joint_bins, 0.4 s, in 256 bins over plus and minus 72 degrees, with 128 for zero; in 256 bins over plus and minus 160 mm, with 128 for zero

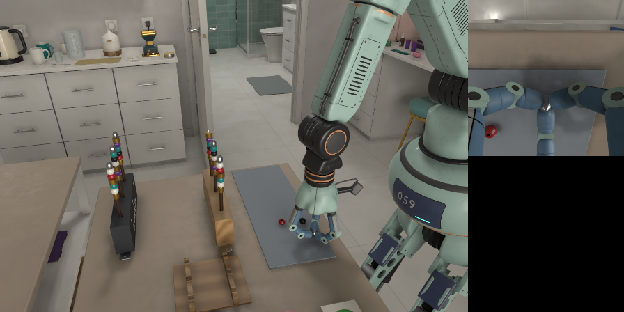R joints 2 27 124 1 20 -47, 376 -16 10, 0 0 -100, 72 69 0, 8, tips 0 -13 132, 11 6 132, -9 5 132. Torso joints 254. Base. Camera 816 456 562, -41 -78 -48, -88 48 -3

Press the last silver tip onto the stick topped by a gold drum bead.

138 117 119 130 148 116 0 128 128 128 128 128 128 128 128 128 128 128 128 128
